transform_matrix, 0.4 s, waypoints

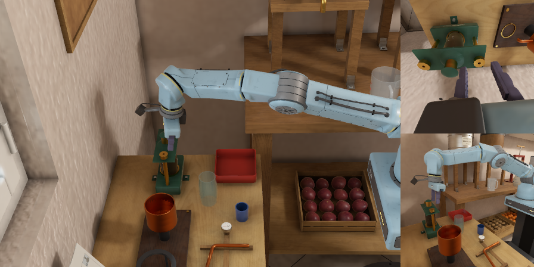R 791 -69 207, 14 3 -99, -18 98 0, 40. Camera 545 1181 1224, 10 -78 -62, -100 -7 -6
matrix: -0.973 -0.179 0.143 0.791 -0.178 0.984 0.025 -0.069 -0.145 -0.001 -0.989 0.207; gripper: 0.040

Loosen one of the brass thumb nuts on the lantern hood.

matrix: -0.986 0.008 0.168 0.813 0.007 1.000 -0.006 -0.061 -0.168 -0.005 -0.986 0.203
